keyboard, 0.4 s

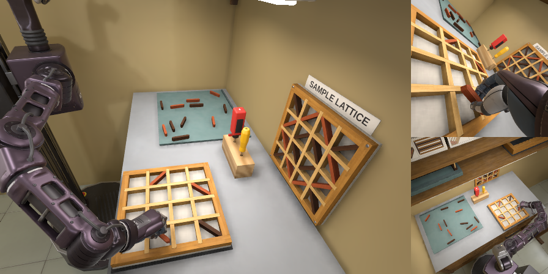R -104 555 291, 27 96 10, 55 -24 80, 8, tips 13 30 105, 19 51 105, 6 50 106, -9 35 48, -18 34 44. Base. Camera 614, 3 61 79, 100 -5 0

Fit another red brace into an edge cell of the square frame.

> d1 f7 w1 i1 q1 l2 x8
